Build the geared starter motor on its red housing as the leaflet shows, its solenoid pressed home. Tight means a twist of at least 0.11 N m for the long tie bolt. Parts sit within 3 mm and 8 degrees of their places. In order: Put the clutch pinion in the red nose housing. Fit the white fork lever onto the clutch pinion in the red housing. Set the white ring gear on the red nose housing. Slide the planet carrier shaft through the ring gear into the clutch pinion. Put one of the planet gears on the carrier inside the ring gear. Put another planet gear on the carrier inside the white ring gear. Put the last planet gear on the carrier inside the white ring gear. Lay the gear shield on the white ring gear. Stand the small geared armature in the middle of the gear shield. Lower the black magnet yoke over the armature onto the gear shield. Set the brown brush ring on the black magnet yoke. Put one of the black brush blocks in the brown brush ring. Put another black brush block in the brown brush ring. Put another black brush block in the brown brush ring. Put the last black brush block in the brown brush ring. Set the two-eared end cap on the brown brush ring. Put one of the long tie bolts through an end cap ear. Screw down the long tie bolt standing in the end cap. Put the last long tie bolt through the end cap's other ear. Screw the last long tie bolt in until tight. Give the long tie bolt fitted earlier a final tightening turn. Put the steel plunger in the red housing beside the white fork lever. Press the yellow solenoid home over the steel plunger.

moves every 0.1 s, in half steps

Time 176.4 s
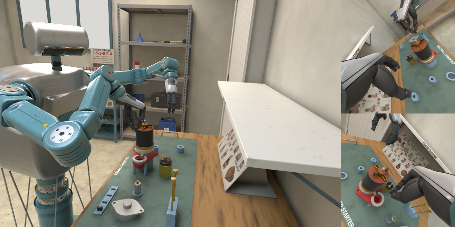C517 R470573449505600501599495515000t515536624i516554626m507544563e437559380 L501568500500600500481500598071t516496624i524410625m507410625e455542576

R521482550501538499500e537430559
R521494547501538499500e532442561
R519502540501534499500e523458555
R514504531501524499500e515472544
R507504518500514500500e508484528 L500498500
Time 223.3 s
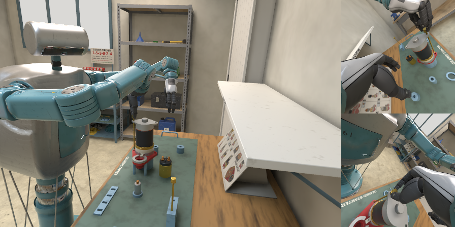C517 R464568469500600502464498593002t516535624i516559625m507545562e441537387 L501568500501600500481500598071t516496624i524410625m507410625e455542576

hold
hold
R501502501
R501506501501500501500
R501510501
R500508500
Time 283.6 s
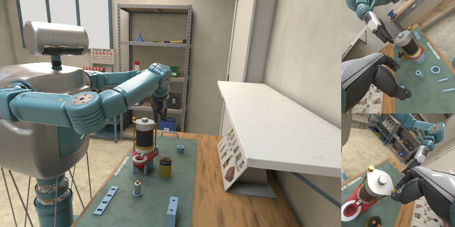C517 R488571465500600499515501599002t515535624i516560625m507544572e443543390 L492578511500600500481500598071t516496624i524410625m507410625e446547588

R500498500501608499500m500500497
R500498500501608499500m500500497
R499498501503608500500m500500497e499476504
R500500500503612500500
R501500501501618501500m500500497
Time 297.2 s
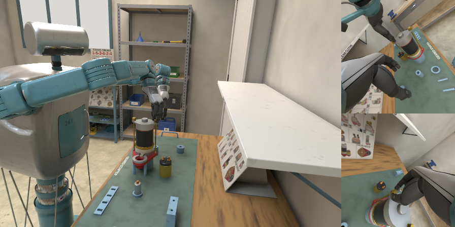C517 R487571465500600500536500407006t512532624i516561625m506544564e444522425 L492578511500600500481500598071t516496624i524410625m507410625e446547588

R503500500500440500500e496482448
R501500499500400500500i500499500
R499500499500380500500
R500500500500376500500t500501500e486500385
R500500500500376500500
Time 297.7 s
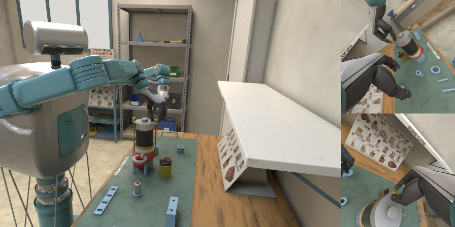C517 R488571465500600500594500465006t512531624i516561625m506544564e442519404 L492578511500600500481500598071t516496624i524410625m507410625e446546588

R499498501501378501500t501499500i499500500m500500502
R500500500501382501500e481538412
R501500499500388500500t500499500
R500500500500394500500i500499499
R500500500501398501500
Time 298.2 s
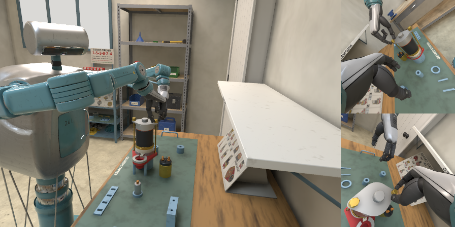C517 R487571465500600499578501563007t513531624i515561625m506544566e438529384 L492578511500600500481500598071t516496624i524410625m507410625e446547588

R503500500503400500500
R503500500501398499500m500500501e522570526
R500500500499394499500t503503500i500501501m500500508e532570558
R500502500499386499500t503504500i500499501
R499502501500390500500i499503501
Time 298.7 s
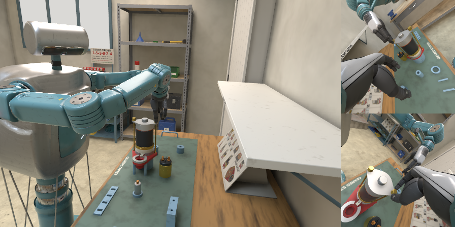C517 R488571465500600500494500600005t514533624i516562625m507543572e444543394 L492577511500600501481499598071t516496624i524410625m507410625e446547588

R499502501500430500500t501501500i500499500
R499500501499484499500t501508498i501492498m500500499
R501500499497548497500t501515495i502485495m500500497
R501500499497592500500t502518494i503485494e476498415
R500500500500610500500t502518494i503485494m500500497
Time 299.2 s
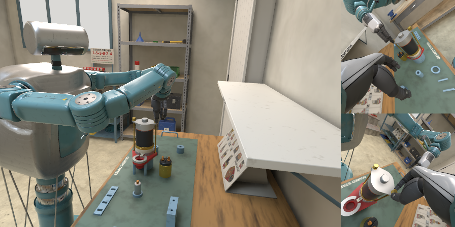C517 R487571465500600499497501600002t515535624i516558624m507544571e444544393 L492578511500600500481500598071t516496624i524410625m507410625e446547588

R500500500500610500500t502517494m500500497
R500500500501608499500i502486495m500500497
R500500500501606499500m500500497
R500500500503608500500t504516495m500500497
R500500500501612501500
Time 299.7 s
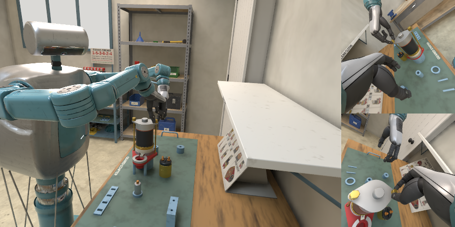C517 R487571465500600500581500558001t514535624i517558625m507544567e440535384 L492578511500600500481500598071t516496624i524410625m507410625e446547588

R500500500500616500500m500500497
R501500501500618500500
R501500501500616500500
R500500500500616500500t504517494m500501498e511452603
R500502500499616501500e496430610 Le500502500
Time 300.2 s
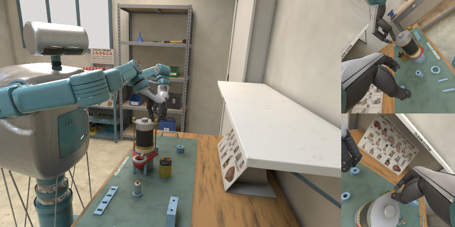C517 R487571465500600500592500460001t514535624i517558625m507544564e444526404 L492578511500600501481499598071t516496624i524410625m507410625e446547588

R500500500499614501500t504515495i501488495e493450610
R500500500500580500500t501506498i500495498m500500501
R500500500500534500500t500499500i501500500m500499501
R500500500500508500500i501501500
Rt500499500i500502500
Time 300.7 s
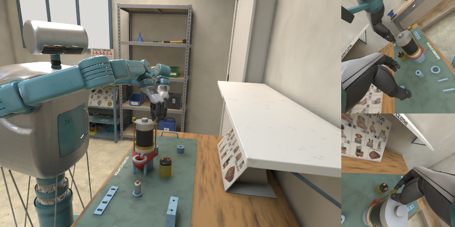C517 R487571465500600500556500417004t514533624i517559625m507544564e443520420 L492578511500600501481499598071t516496624i524410625m507410625e446546588

Rt500499500
Ri500501500
hold
hold
R501500499500450500500i500499500
R501500499500402500500t501498500i500501500m500499504e491488408
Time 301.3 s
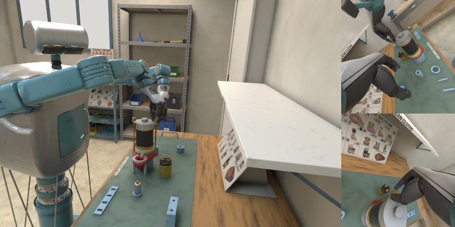C517 R488571465500600500573500432006t514532624i517561625m507544564e443520417 L492578511500600500481500598071t516496624i524410625m507410625e446546588

R500500497500380500500i499501500m500499505
R499500499501378501500e483510388
R500498500501376501500
R500500500500378500500i500501500m500500502
R501500499501384499500e484544426
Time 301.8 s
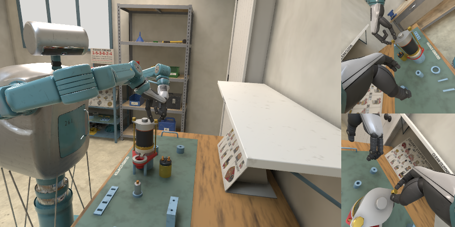C517 R487571465500600499594501534008t515530624i516562625m507543569e439524390 L492577511500600500481500598071t516496624i524410625m507410625e446547588

R503500500503392500500i499501500m499501503
R501500501501396501500m499501503
R501502501500398500500m500500502
R503500500501410499500t500503500i500499500m500500503
R501500501501446499500t500504500i500497500
